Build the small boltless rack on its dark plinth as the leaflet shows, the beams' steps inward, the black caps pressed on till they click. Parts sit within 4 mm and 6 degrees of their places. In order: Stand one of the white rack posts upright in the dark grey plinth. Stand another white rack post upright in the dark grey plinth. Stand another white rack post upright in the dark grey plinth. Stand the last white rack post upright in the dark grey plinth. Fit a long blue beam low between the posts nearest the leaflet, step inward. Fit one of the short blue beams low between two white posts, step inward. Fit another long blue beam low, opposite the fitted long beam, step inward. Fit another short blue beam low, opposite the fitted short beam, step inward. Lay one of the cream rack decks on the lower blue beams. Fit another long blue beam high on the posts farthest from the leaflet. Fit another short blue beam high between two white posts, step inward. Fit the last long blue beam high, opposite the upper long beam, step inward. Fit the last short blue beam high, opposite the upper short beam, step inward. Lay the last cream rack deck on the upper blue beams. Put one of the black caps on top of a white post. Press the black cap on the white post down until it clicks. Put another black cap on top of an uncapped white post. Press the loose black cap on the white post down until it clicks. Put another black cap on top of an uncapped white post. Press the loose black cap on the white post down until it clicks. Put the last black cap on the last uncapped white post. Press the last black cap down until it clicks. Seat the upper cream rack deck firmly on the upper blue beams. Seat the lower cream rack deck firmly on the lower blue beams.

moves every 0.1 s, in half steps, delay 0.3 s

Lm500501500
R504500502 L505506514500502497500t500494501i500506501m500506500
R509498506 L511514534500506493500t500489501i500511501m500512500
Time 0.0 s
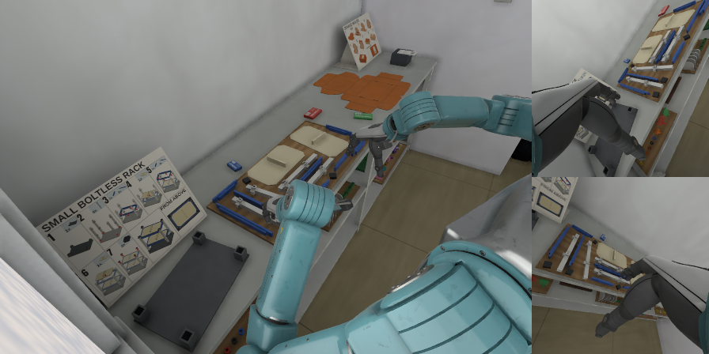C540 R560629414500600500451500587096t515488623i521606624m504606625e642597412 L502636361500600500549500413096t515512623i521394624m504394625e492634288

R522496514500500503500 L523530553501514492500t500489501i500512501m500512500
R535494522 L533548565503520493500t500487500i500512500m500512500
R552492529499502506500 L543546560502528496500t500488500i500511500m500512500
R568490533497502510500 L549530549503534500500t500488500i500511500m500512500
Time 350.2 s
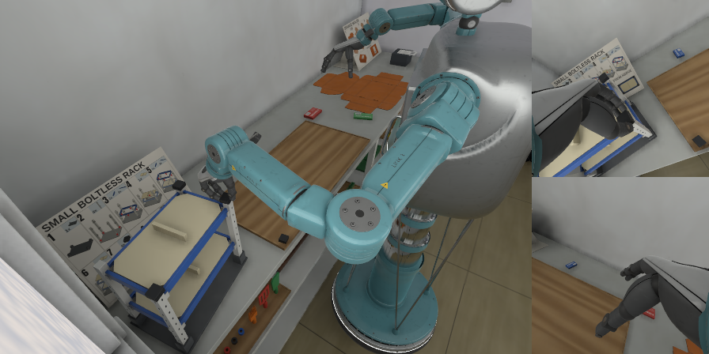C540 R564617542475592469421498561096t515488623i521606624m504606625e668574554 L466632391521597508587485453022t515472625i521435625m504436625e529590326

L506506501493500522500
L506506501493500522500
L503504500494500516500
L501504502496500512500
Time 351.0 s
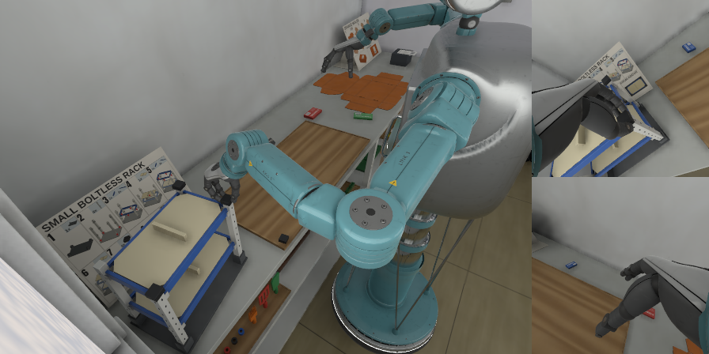C540 R564617542475592469421498561096t515488623i521606624m504606625e668574554 L467634391503600502589498454022t515472625i521435625m504436625e532586321

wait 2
L500502500
hold
L500502500
hold
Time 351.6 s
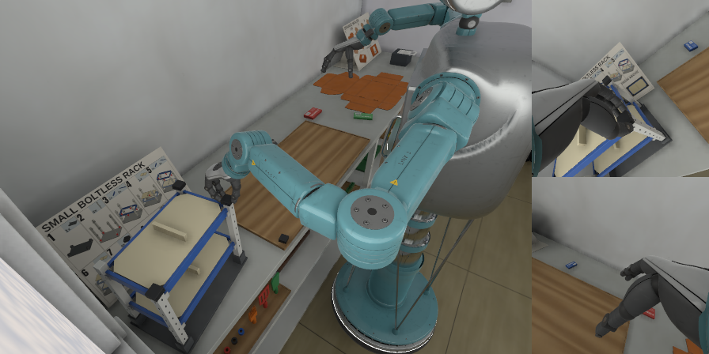C540 R564617542475592469421498561096t515488623i521606624m504606625e668574554 L467633391502600501589499454022t515472625i521435625m504436625e532586321

hold
Lt501513500i500486500m500486500
Lt501520499i499488499m500487499
Lt503519498i499489498m501488498
Lt500511499i500493499m500493499
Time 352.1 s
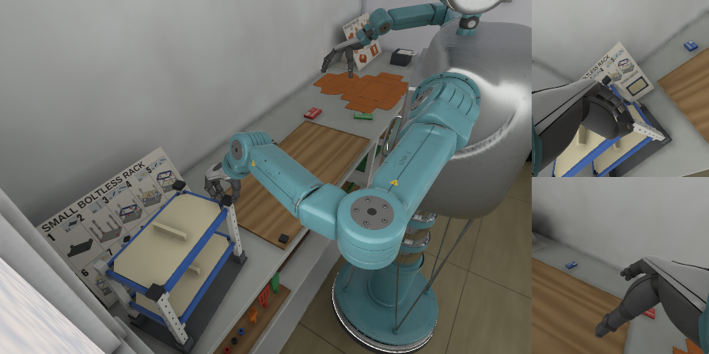C540 R564617542475592469421498561096t515488623i521606624m504606625e668574554 L467634391502600501589499454029t515475625i521431625m504431625e532586321

Lt499497500i500499501m500499501
Lt498492501i501501502m500502501
Lt499491501m500503501
hold
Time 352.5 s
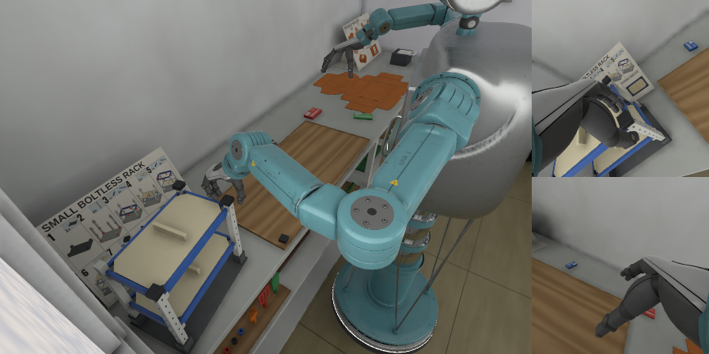C540 R564617542475592469421498561096t515488623i521606624m504606625e668574554 L467634391502600501589499454051t516488624i521422624m504422625e532586321

Lt500497500i500501500m500501500
Lt500498500
hold
hold
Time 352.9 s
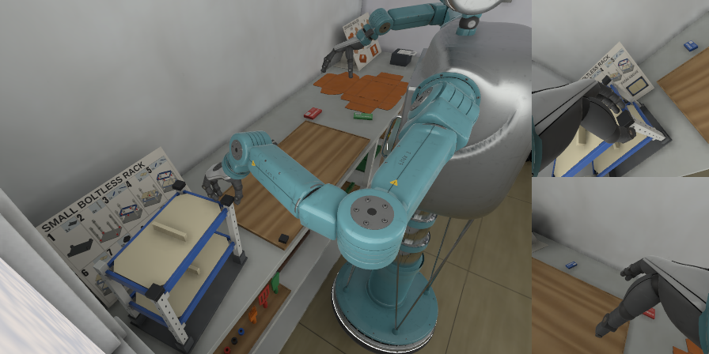C540 R564617542475592469421498561096t515488623i521606624m504606625e668574554 L467634391502600501589499454041t515481624i521424625m504424625e532586321

L500492500
L500486500
L503482498501500502500
L508486494501500504500
L516492488501500509500
L522496487503500510500
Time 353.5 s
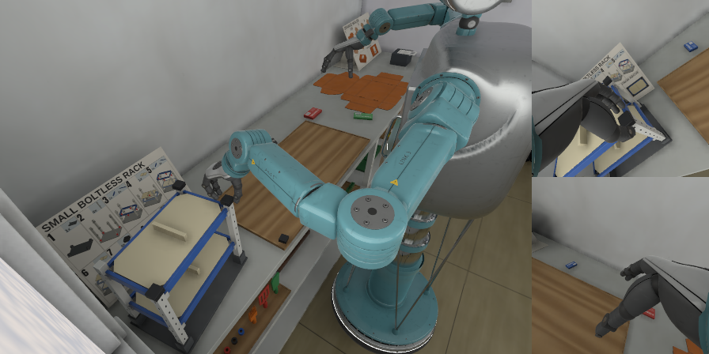C540 R564617542475592469421498561096t515488623i521606624m504606625e668574554 L467632391502600501589499454041t515480624i521424625m504425625e533585321

L524500488504500509500
L520502491503500508500
L514502492
L509502496501500502500
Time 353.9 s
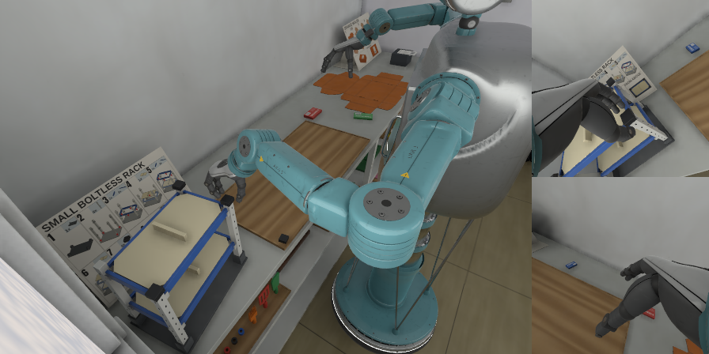C540 R564617542475592469421498561096t515488623i521606624m504606625e668574554 L471630388495600503588506454041t515480624i521424625m504425625e537576317

L503500498501500502500
hold
L500500500
hold
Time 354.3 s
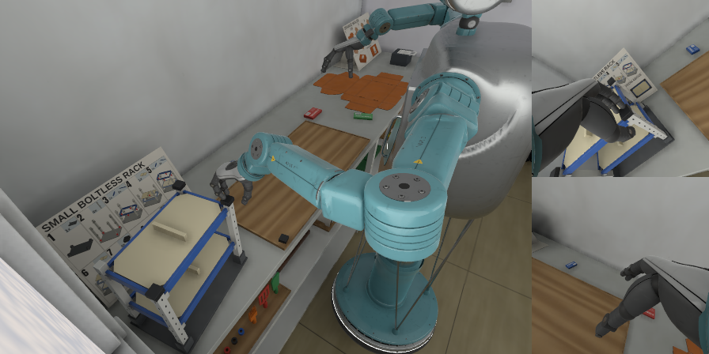C540 R564617542475592469421498561096t515488623i521606624m504606625e668574554 L473631387492600504588509454041t515480624i521424625m504425625e539571315

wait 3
L500508500
L503516500
L503518500
L504518499
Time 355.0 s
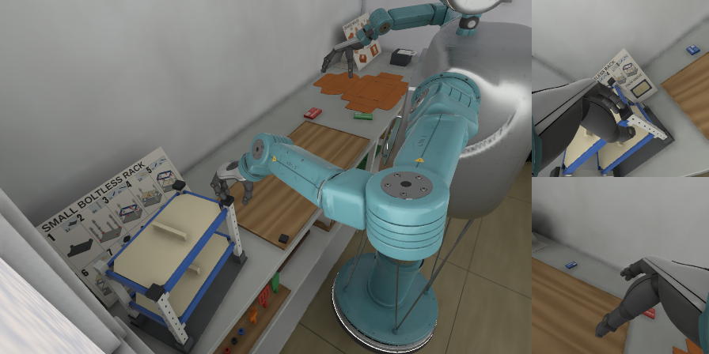C540 R564617542475592469421498561096t515488623i521606624m504606625e668574554 L473631387492600504588509454041t515480624i521424625m504425625e539571315

L504522499i499501501m500500501
L503528498m500500502
L505532497m500500503
L507538495m501500503
